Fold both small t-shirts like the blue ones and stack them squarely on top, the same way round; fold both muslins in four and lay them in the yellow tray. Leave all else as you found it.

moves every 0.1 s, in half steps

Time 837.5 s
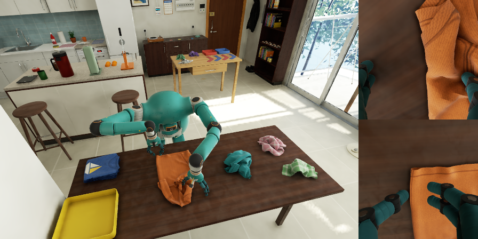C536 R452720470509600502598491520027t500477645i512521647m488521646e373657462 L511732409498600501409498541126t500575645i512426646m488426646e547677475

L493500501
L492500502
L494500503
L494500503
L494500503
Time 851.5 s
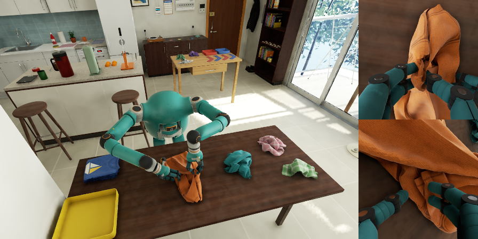C536 R485723421563577514578441478028t500477645i512522647m488522646e385677453 L513708418503599486404499472000t500510646i512493648m488495647e560665481

hold
hold
R506506501
R511510504
R513514505
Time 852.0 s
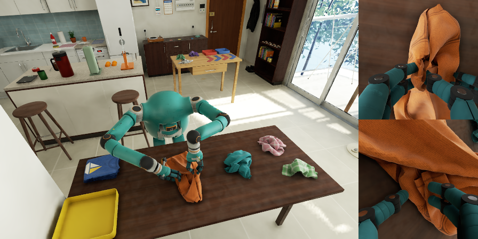C536 R486725422563577514578441478028t500477645i512522647m488522646e386678453 L513708418503599486404499472000t500510646i512493648m488495647e560665481

R513512505
R508508502
hold
hold
hold
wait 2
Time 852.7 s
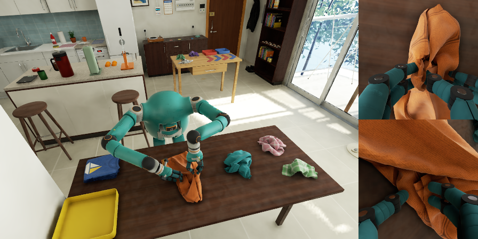C536 R488726422563577514578441478028t500477645i512522647m488522646e387678452 L513708418503599486404499472000t500510646i512493648m488495647e560665481

R518504501
R533506502
R526504503
hold
R500500500
